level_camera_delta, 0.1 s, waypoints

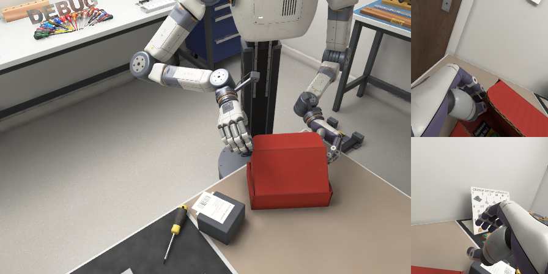R 79 620 630, 38 73 -57, -22 -53 -82, 44, tips 15 17 124, 21 76 126, 4 76 125, -13 77 121, -28 79 109. L 326 748 683, -37 41 -84, -88 15 46, 1, tips 15 -35 124, 21 -53 125, 4 -50 125, -12 -57 121, -27 -49 110. Base. Camera 864, -5 68 73, 100 7 0

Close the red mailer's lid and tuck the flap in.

R572491510500485522501t500500500i500500500m500500500r500500500l500500500 L499504500502501500499t499494498i499504498m500499501r500499500l500499500 B500500500
